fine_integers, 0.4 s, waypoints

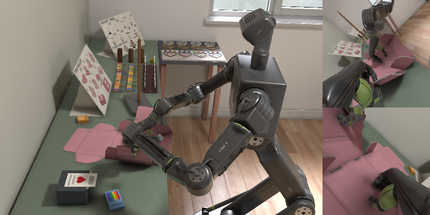R 481 -26 798, 0 1 -100, 97 23 0, 31, tips 14 23 125, 21 70 125, 4 69 125, -12 70 122, -28 72 109. L 487 150 879, 12 -12 -99, -12 98 -13, 1, tips 17 -33 108, 20 -50 105, 7 -47 62, -10 -43 56, -22 -41 51. Base. Camera 263 1307 1755, 9 -87 -49, -99 -12 4
48063,-2612,79770,-19485,-24576,-70,3099,1399,2346,12454,2073,6951,12542,398,6940,12491,-1233,6981,12156,-2770,7212,10929,48671,14977,87858,-1928,30214,-1933,62,1722,-3316,10773,2023,-5038,10464,653,-4717,6214,-1042,-4251,5622,-2180,-4141,5108,0,0,0

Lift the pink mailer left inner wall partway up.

47801,-2683,78923,-19465,-24611,-30,3441,1799,2046,12554,2073,6959,12542,400,6891,12529,-1236,6944,12159,-2762,7198,10928,48778,16649,89490,-2071,29962,-3412,1996,1709,-2221,10758,1744,-6794,10776,657,-4430,7150,-1040,-4228,6156,-2087,-3939,5752,2,-3,4
